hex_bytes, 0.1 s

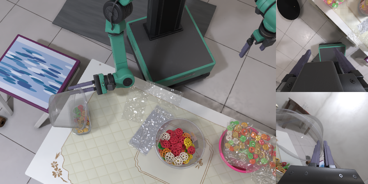R -256 1086 433, -95 -9 -28, -19 -55 82, 10. L 457 975 557, 0 100 0, -94 0 -35, 80. Camera 1282, 1 93 37, 100 -1 0

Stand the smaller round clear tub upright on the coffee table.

7F580F83D83B7A5800E83800800800800800800000
